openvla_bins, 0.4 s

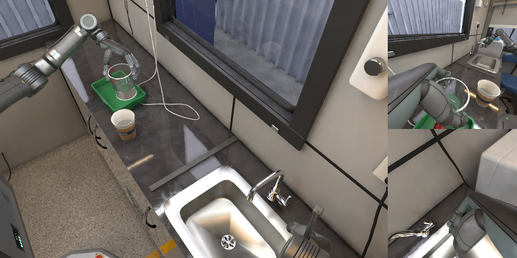R 285 274 790, -16 -9 98, 86 48 19, 0, tips 25 52 96, 21 56 148, 7 52 88, -12 48 79, -26 46 71. L -300 -215 1167, 5 98 19, -99 3 11, 92, tips 24 -3 147, 25 -118 150, 3 -108 150, -16 -106 145, -37 -91 132. Camera 907, -2 -65 -76

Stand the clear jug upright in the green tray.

128 128 128 128 128 128 0 128 128 128 128 128 128 128 128 128 128 128 128 128 128 128 104 112 152 128 128 128 172 128 128 128 128 128 128 128 128 128 128 128 128 128 128 128
